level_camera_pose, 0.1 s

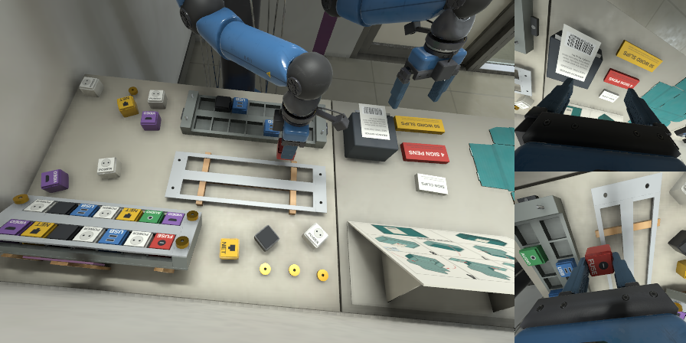R 107 540 312, 1 100 -2, -8 -2 -100, 44. L 415 473 417, 12 97 -21, 98 -8 18, 94. Base. Camera 644, 5 91 41, 100 -6 0
R527635328501600498492498400044 L604618354512597479598492518094 B500500500

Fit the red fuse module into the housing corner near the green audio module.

R536635339501600499492499400033 L604618354512597478598491518094
